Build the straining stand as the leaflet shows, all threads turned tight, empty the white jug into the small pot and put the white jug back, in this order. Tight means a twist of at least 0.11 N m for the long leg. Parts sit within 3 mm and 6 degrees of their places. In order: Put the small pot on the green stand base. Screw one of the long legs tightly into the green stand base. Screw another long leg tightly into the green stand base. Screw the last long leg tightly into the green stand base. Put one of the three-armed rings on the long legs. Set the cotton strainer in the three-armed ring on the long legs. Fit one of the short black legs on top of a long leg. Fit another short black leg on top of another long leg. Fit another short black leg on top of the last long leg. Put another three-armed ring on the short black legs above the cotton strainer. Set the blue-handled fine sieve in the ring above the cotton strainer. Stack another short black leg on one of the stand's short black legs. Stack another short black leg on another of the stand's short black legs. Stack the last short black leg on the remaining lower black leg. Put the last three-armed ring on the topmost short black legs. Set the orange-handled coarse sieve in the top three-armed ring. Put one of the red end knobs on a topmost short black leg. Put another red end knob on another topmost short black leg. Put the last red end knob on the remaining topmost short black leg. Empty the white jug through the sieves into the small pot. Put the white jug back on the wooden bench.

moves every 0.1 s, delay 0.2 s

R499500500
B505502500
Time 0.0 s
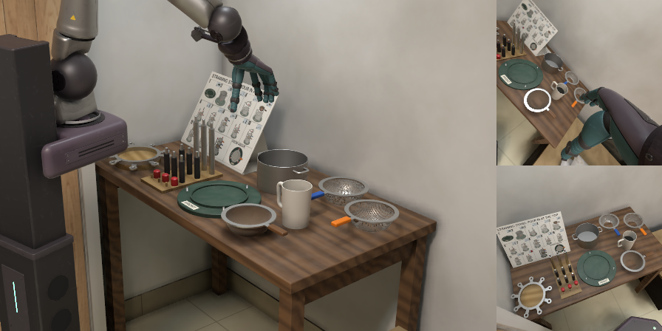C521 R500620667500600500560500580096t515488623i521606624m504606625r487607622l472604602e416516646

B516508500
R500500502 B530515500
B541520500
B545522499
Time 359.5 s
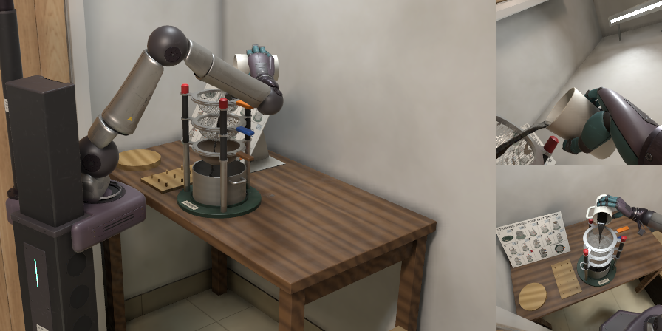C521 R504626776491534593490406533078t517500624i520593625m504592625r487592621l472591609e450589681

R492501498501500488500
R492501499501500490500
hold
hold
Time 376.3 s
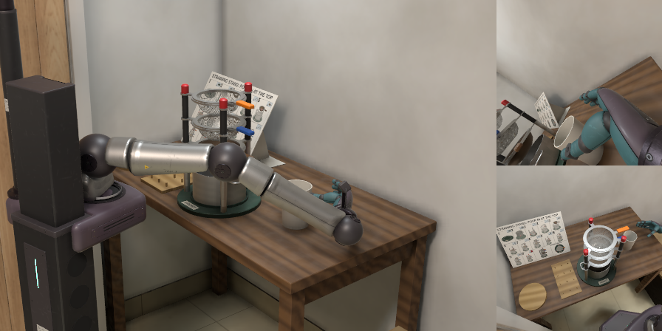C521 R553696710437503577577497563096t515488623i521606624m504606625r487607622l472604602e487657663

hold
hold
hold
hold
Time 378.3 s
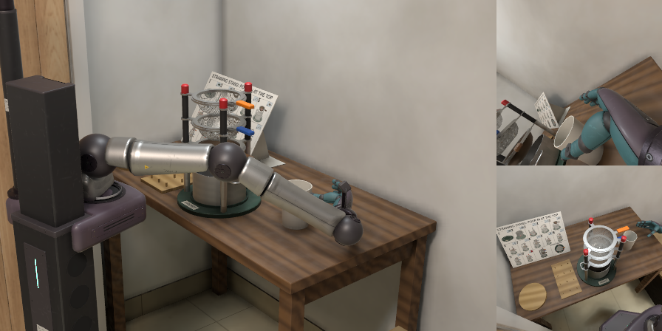C521 R553696710437503577577497563096t515488623i521606624m504606625r487607622l472604602e487657663

hold
hold
hold
hold
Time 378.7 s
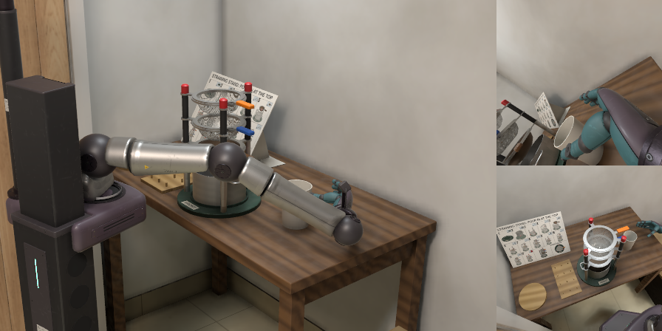C521 R553696710437503577577497563096t515488623i521606624m504606625r487607622l472604602e487657663

hold
hold
hold
hold
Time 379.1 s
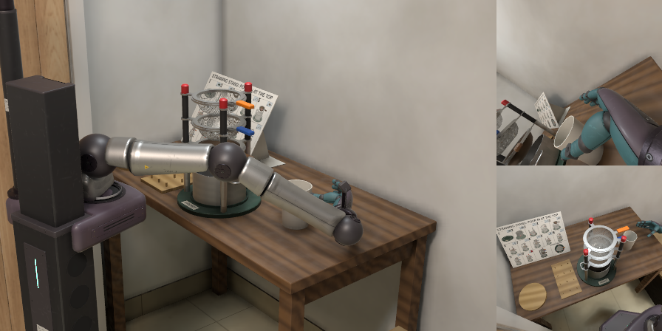C521 R553696710437503577577497563096t515488623i521606624m504606625r487607622l472604602e487657663

hold
hold
hold
hold
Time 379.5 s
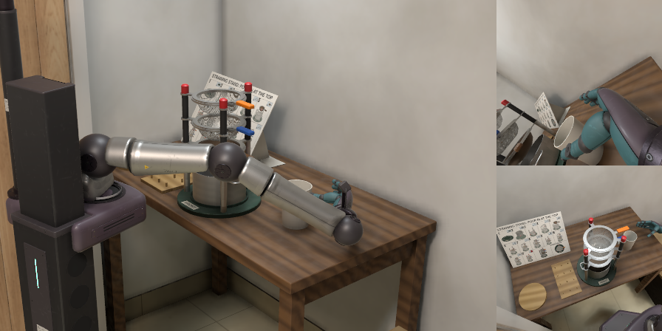C521 R553696710437503577577497563096t515488623i521606624m504606625r487607622l472604602e487657663

hold
hold
hold
hold
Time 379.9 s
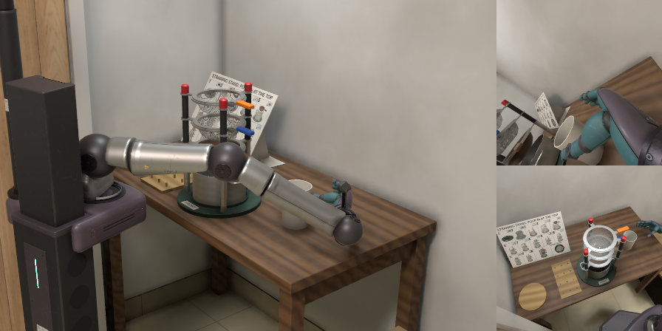C521 R553696710437503577577497563096t515488623i521606624m504606625r487607622l472604602e487657663

done
